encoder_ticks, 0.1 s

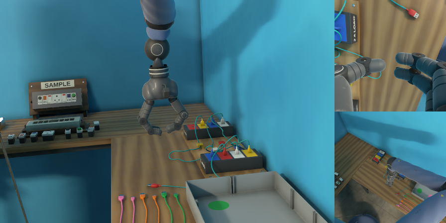R joints 92 35 -117 113 -66 -9 -10, 651 -159 131, 1 0 -100, -100 6 -1, 16, tips 0 -20 158, 15 18 160, -15 18 160. Torso joints 865. Base. Camera 338 -1482 537, 23 94 -24, 96 -26 -6
3099,2446,714,3336,1302,1945,1931,16,0,-20,158,15,18,160,-15,18,160,865,0,0,2048

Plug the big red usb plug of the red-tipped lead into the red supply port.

3107,2488,683,3368,1323,1934,1671,16,0,-21,159,15,18,160,-15,18,160,865,0,0,2048
